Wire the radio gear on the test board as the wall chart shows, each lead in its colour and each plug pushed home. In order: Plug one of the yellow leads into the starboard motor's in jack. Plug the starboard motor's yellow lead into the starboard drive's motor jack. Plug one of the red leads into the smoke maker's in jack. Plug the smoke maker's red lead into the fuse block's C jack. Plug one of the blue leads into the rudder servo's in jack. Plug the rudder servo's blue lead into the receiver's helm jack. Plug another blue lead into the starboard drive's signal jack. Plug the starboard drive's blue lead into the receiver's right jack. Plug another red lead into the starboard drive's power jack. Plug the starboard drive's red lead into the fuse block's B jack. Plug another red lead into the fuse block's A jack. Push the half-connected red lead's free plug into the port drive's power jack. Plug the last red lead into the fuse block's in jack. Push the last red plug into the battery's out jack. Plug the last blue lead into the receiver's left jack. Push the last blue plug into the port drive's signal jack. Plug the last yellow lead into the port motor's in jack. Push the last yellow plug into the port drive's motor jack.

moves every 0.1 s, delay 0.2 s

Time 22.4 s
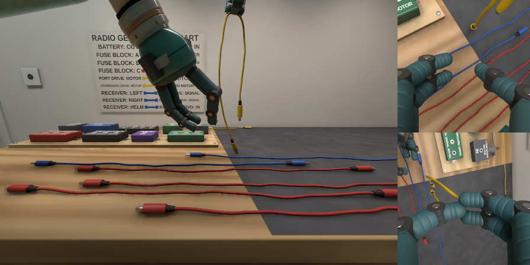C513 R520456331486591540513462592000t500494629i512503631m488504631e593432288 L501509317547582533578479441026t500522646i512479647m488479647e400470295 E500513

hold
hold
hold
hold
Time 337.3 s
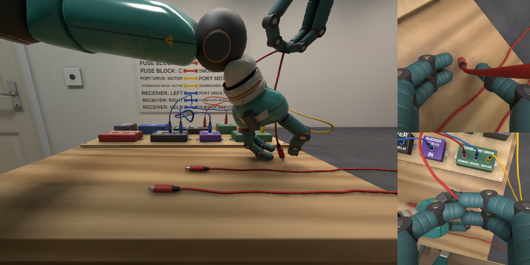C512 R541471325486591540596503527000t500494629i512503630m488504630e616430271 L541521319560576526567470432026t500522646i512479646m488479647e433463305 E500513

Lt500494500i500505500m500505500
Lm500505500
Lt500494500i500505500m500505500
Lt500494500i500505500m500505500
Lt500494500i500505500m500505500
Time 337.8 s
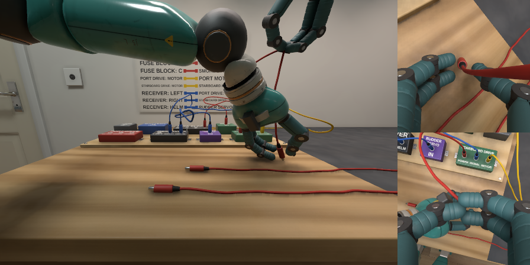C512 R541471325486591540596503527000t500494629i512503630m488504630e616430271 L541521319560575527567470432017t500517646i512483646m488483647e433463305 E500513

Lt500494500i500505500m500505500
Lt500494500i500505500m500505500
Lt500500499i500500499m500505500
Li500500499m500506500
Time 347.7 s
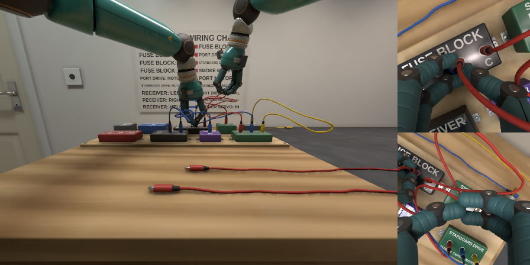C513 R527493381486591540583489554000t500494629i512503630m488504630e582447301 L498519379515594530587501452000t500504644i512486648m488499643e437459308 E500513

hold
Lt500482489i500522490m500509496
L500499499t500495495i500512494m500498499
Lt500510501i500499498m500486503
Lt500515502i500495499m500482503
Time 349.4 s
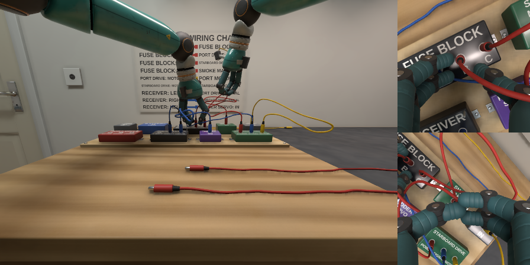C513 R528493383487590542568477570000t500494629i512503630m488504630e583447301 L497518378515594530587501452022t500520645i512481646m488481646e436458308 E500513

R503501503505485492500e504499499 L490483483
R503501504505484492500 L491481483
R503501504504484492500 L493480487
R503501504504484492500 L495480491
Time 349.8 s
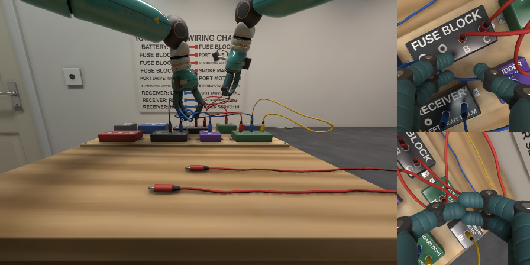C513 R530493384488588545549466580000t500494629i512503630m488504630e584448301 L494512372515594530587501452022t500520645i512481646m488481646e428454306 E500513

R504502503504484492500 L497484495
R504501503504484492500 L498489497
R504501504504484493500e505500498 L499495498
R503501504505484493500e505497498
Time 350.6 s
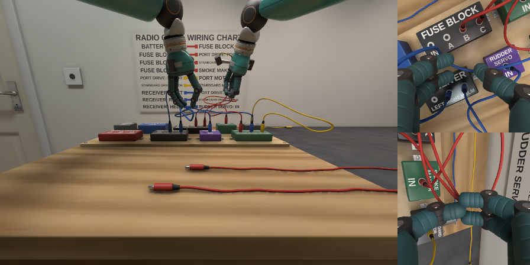C513 R532494388486585551496448586000t500494629i512503630m488504630e587448300 L491502368516594530587501452022t500520645i512481646m488481646e424448304 E500513

R504501503505484492500
R503501504504484492500
R503502504504484492500
R503501503504485492500
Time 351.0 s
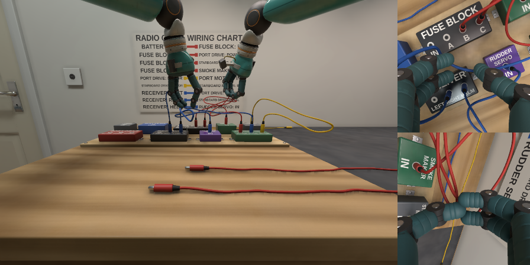C513 R534494389483583553466445576000t500494629i512503630m488504630e589449300 L491502368516594530587501452022t500520645i512481646m488481646e424447304 E500513

R503501503504487493500t500502498i500500499m500499499
R502500502503491496500t500490502i500512502m500511502
R502500501501495498500t500477502i500521502m500524502
R501500501500498499500t500475503i500524502m500528502
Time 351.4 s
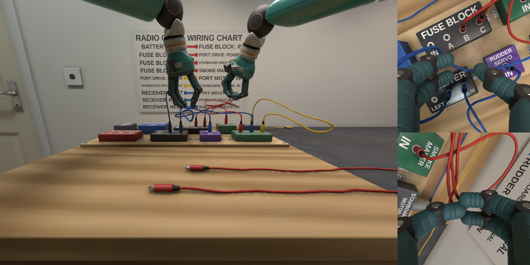C513 R535495391482582554446446565000t500494629i512503630m488504630e590451300 L491502368516594530587501452022t500520645i512481646m488481646e424447304 E500513

Rt500480502i500518501
Ri500513500
R500499498
R502497495t500499500
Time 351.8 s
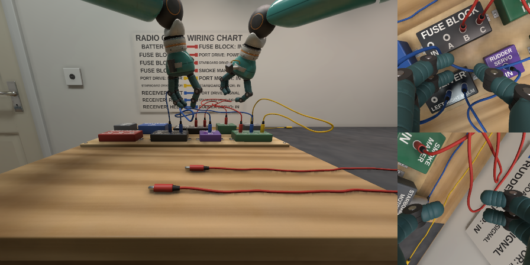C513 R536495391481582554442446562040t500470632i512525632m488529632e590451300 L491502368516594530587501452022t500520645i512481646m488481646e424447304 E500513

R504494493t500500499
R505491491t500501499i500501500
R505489490
R505487491
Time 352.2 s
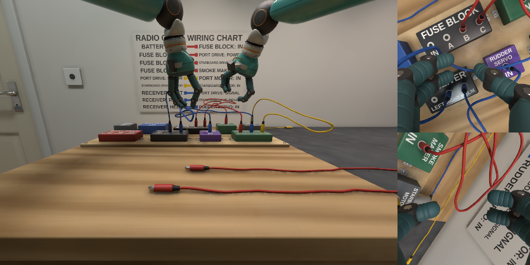C513 R537493389481582554442446562050t500465632i512532632m488533632e592450299 L491502368516594530587501452022t500520645i512481646m488481646e424447304 E500513

R503484494
R502481497
R501484499
R500492500
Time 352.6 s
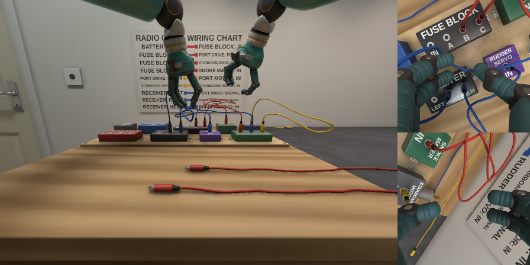C513 R539488386481582554442446562049t500466631i512533632m488533632e595448296 L491502368516594530587501452022t500520645i512481646m488481646e424447304 E500513

Re498494499
hold
hold
R500500499
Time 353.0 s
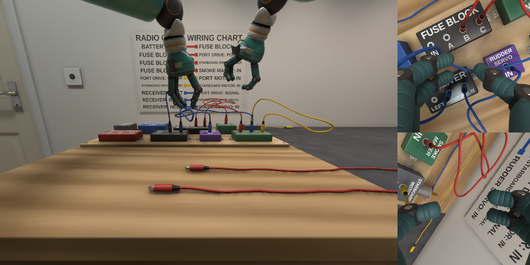C513 R539484385481582554442446562049t500466631i512533632m488533632e595445296 L491502368516594530587501452022t500520645i512481646m488481646e424447304 E500513

hold
R500500500
R499500489498503500500t500508498i500492498m500492498 L498489496501501498500t500502500i500498500m500498500
R497500468494508500500t500511498i500488498m500488498 L494469490501502495500
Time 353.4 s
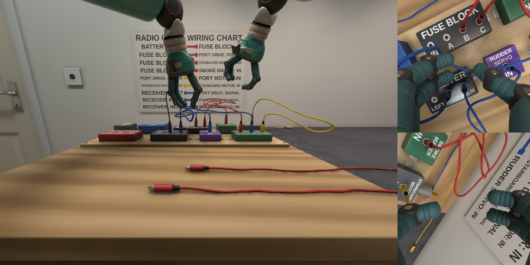C513 R539483385481582554442446562049t500466631i512533632m488533632e595445296 L491502368516594530587501452022t500520645i512481646m488481646e424447304 E500513

R495499454491512500500i500489499 L489460482501502493500
R495499449490513500500t500511500i500488500m500488500 L485466475501503493500
R495500450490513500500t500500499i500500499m500500499 L482478469502503493500
R495501451489513501500t500502499i500499499m500499499e505487491 L480489463501503493500
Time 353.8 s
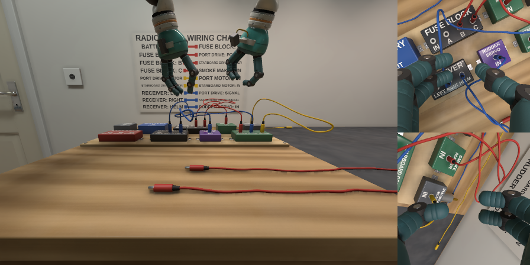C513 R537483370487587548451453573029t500476629i512522631m488522631e598442293 L488490362524592531586495449026t500522645i512479646m488479646e417443300 E500513

R495501450489513501500t500500499i500496500m500495500 L477497458501503493500
R495500449489513500500t500503501i500496501m500496501 L476500455501503492500
R495500449489513500500t500504501i500496501m500496501 L476501455501503492500
R495500450489512501500t500504501i500497500m500497500e500490494 L476501456501503492500
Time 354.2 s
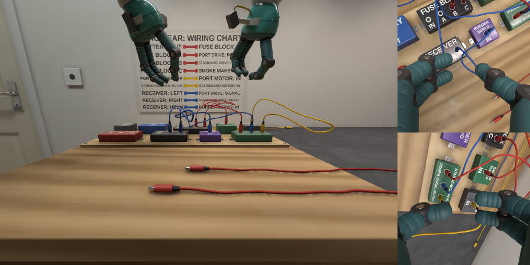C512 R532479346493593536466464587022t500479629i512518630m488518630e599432288 L476480342534588534584488447026t500522645i512479646m488479646e396437285 E500513

R495501451489513501500t500499500i500499500m500499500e500490494 L478501460500502493500
R495500450489513500500t500501499i500497499m500497499e499491495 L483500467500502495500
R495500450489513500500t500502500i500499500m500499500e499491495 L489500479500502497500
R495501450488513501500t500502499i500499499m500498499e500492495 L495501491
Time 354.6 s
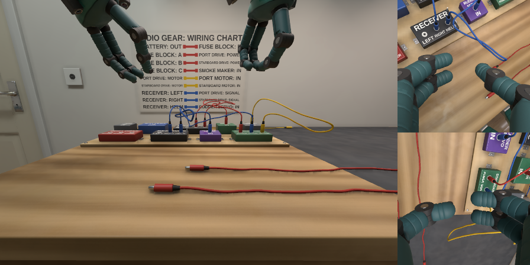C513 R532484326498598522486478597016t500482630i512515631m488515631e602433286 L469485327545583533579480442026t500522645i512479646m488479646e380444273 E500513

R495501451488513501500t500502500i500501500m500501500
R496501451489513501500i500501500m500501500
R497500461492510500500 L500500501
R498499481495504500500
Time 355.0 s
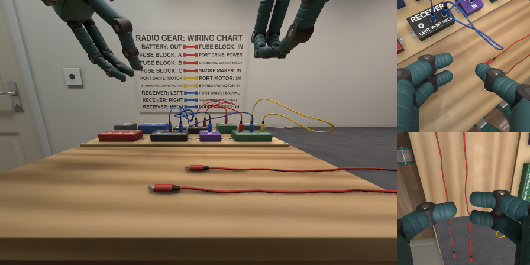C513 R530485303500600506505494600013t500484629i512514630m488514630e602429284 L468485323547582533578479441026t500522645i512479646m488479646e376444267 E500513

hold
hold
hold
B500498500
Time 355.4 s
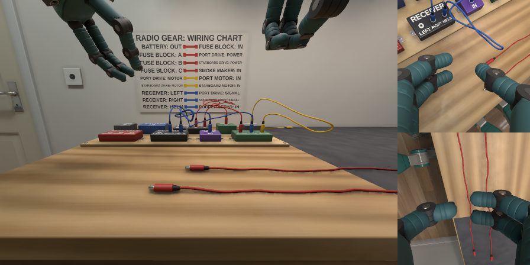C513 R529484296500600500511500599013t500484629i512515630m488515630e602428283 L467485323547582533578479441026t500522645i512479646m488479646e376445267 E500513

B500494500
B500487500
B500481500
B500475500
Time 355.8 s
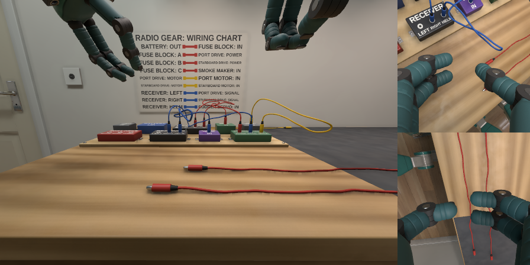C513 R529484296500600500511500599013t500484629i512515630m488515630e602428283 L467485323547582533578478441026t500522645i512479646m488479646e376445267 E500513

B500471500
B500468500
B500467499
B500466499
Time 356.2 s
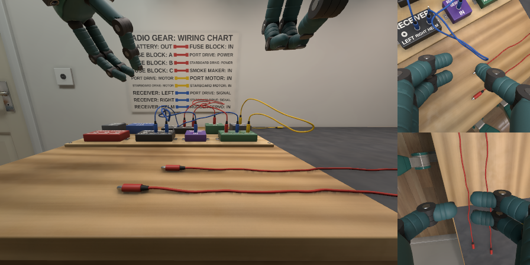C512 R533488291500600499510500600013t500484629i512515630m488515630e604432279 L471489317547582533579478442026t500522645i512479646m488479646e378448259 E500513

B500467500
B500470500
B500473500
B500478500
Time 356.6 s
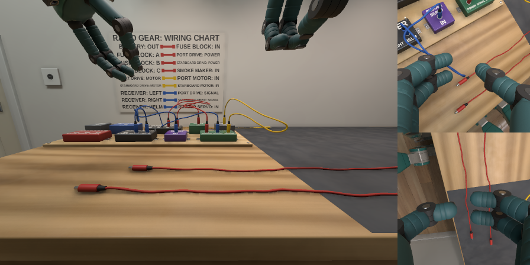C513 R531483290500600499510501599013t500484629i512515630m488515630e602426277 L469483316547582533578479442026t500522645i512479646m488479646e376443260 E500513

B500483500
B500489500
hold
hold
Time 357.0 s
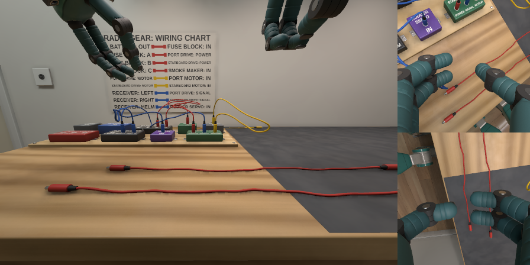C513 R527481290500600499511501599013t500484629i512515630m488515630e599425278 L465482317547582533578479441026t500522645i512479646m488479646e373441261 E500513

R498500500
hold
hold
R501522500 L501518500
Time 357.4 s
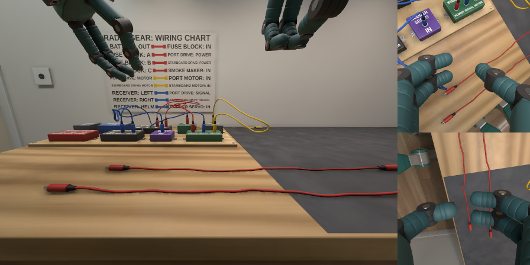C513 R526481290500600500511500599013t500484629i512515630m488515630e599425278 L465482317547582533578479441026t500522645i512479646m488479646e373441261 E500513

R500544500 L500534499
R499553500 L500530499
R499551500e497518512 L500517500
R500551499501500501500
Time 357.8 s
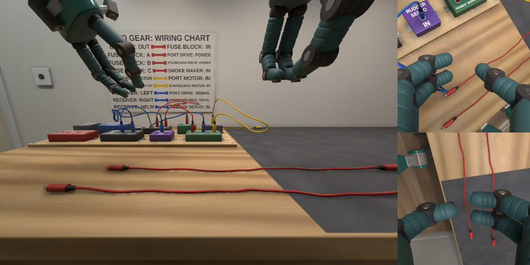C513 R526491290500600499511501599013t500484629i512515630m488515630e599429280 L465489317547582533578479441026t500522645i512479646m488479646e373444261 E500513

R500547499 L500502499
R500529500
R500510500
hold
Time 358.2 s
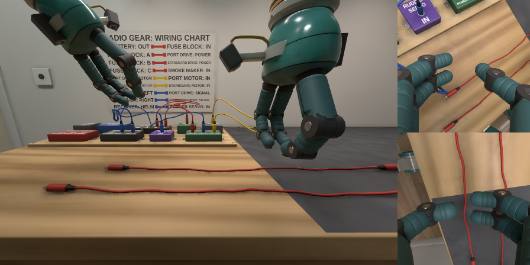C513 R526515290500600500511500599013t500484629i512515630m488515630e598438286 L465494317547582533578479441026t500522645i512479646m488479646e372445261 E500513

hold
R500513501500499500500
R499526502
R499527501499499500500
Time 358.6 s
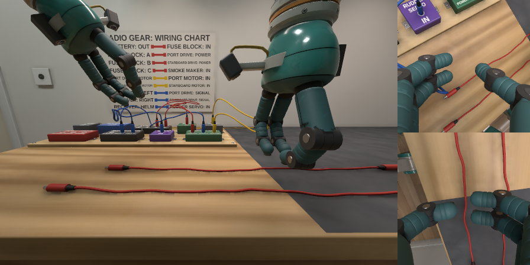C513 R526516290500600500511500599013t500484629i512515630m488515630e598440286 L465494317547582533578479441026t500522645i512479646m488479646e372445261 E500513

R500522500
R500515500
R500510500
hold
